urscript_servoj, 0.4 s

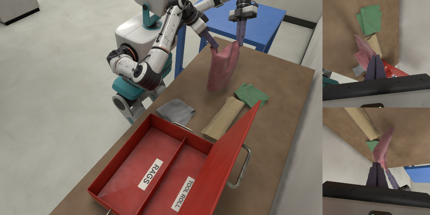R joints 113 23 -55 108 92 -95 -140, 405 17 345, 51 45 -74, -75 65 -12, 2. L joints 114 67 -78 105 119 -78 -62, 462 205 275, 36 -57 -74, 84 -15 52, 2. Torso joints 286. Base. Camera 704 -803 904, -38 53 -76, 81 59 1
servoj([1.9661, 0.4037, -0.9652, 1.8904, 1.6080, -1.6632, -2.4494]) # right
rq_move(251) # right
servoj([1.9904, 1.1737, -1.3581, 1.8412, 2.0831, -1.3683, -1.0843]) # left
rq_move(251) # left
set_torso([0.286])
set_base([0.000, 0.000, 0.0000])

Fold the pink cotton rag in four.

servoj([2.0034, 0.3795, -1.0165, 1.8782, 1.5840, -1.7095, -2.5716]) # right
rq_move(255) # right
servoj([2.0894, 1.1337, -1.3466, 1.8882, 1.9490, -1.4400, -0.9376]) # left
rq_move(255) # left
set_base([0.000, 0.000, 0.0003])
